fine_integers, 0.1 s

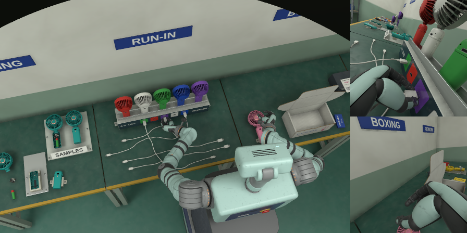R 390 -248 256, 75 25 -62, 31 -95 -1, 14, tips 13 21 105, 13 58 105, 6 37 62. L 556 234 54, 91 3 -42, 10 -98 15, 5, tips 10 -27 104, 15 -51 106, 6 -38 52. Base. Camera -228 397 1894, 39 -11 -91, -23 -97 2
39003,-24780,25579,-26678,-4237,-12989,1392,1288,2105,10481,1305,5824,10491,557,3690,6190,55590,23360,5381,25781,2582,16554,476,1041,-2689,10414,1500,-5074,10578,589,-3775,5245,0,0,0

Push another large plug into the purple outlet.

39213,-24790,25493,-26693,-4235,-12959,1410,1303,2105,10486,1303,5814,10488,553,3721,6112,55680,23330,5317,25764,2550,16577,532,941,-2589,10414,1400,-5174,10578,587,-3777,5238,-3,2,0
